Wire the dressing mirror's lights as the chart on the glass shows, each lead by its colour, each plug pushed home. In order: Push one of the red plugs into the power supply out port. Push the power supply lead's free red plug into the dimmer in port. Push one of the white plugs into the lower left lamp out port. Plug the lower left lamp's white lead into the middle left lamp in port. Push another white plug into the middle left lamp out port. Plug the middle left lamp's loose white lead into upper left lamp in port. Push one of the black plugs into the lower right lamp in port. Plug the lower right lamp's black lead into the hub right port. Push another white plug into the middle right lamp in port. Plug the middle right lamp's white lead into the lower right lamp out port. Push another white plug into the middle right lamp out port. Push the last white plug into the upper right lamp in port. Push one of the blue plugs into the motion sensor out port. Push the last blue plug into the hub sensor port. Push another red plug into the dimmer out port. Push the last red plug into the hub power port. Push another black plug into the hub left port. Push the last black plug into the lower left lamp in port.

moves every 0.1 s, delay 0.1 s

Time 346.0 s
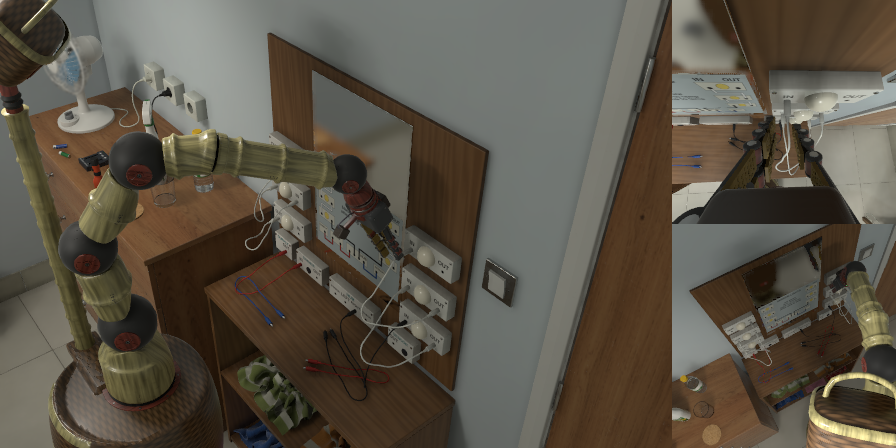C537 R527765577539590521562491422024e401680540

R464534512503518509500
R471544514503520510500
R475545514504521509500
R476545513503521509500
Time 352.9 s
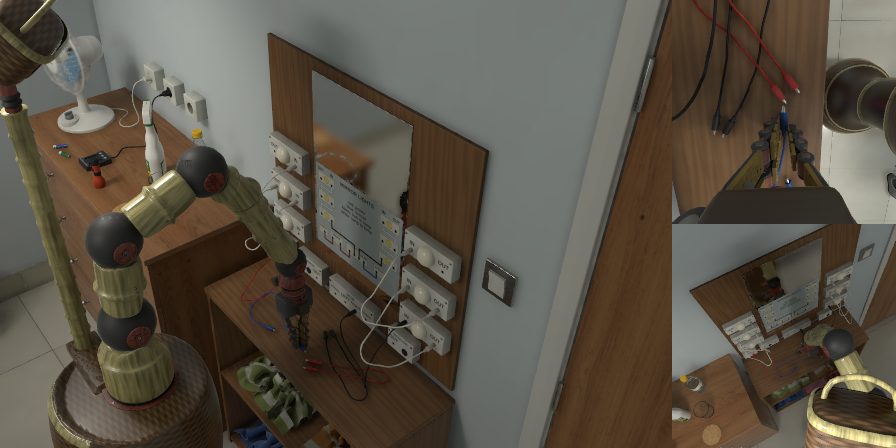C537 R472864597504600497424501435010e426706568

R515493443498489498500
R514494445497484498500
R515495447497480498500
R515496449497477498500
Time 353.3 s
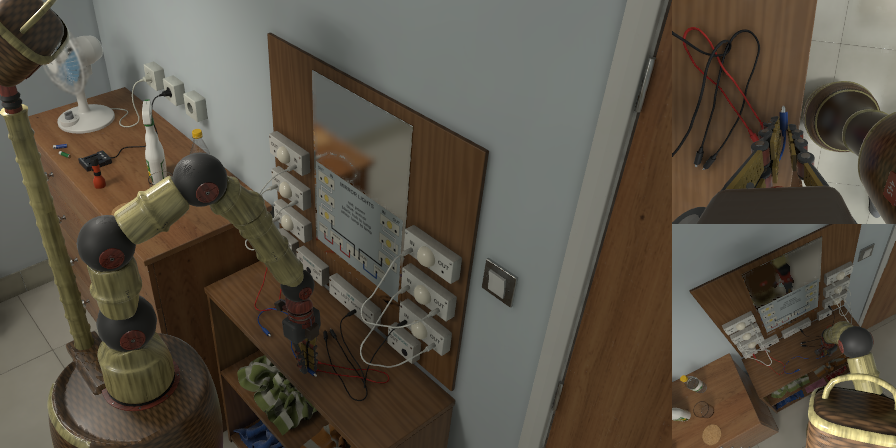C537 R478862573506600497435501424010e428702555

R515495451497476498500
R515494452497475498500
R515493453496475498500
R515492456496477498500
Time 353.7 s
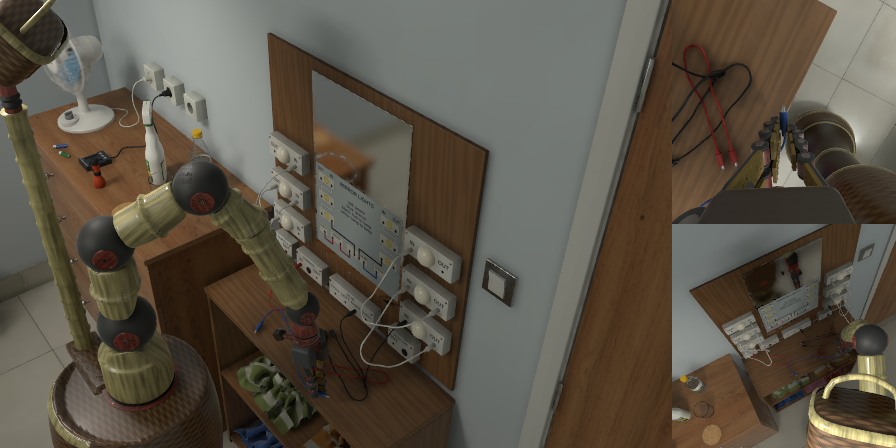C537 R485860552510599497466500406010e430700544

R516489462496479497500
R516487472497483498500
R514485481497486499500
R512483492497488499500
